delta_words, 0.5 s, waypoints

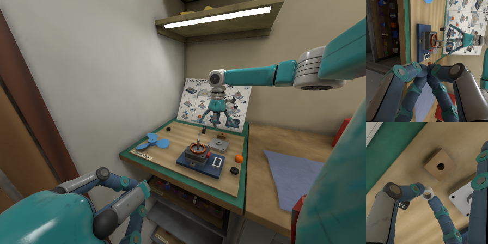R 163 255 541, 6 100 -1, -46 2 -89, 12, tips 0 -14 123, 83 0 119, 0 12 123, -82 0 119. L -64 152 108, 22 46 86, -54 -67 50, 3, tips 0 8 122, 7 0 122, 0 -8 123, -7 0 122. Base. Head -44 24. Camera 1229, 0 41 91, 100 0 0

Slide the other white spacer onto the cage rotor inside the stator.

R left 47 up 73 near 76 tipaway 0 close 12t500506497i503500497m500491496r503500501 L right 0 close 3t500498499i497500498m500504498r503500498 B500500500 E500500
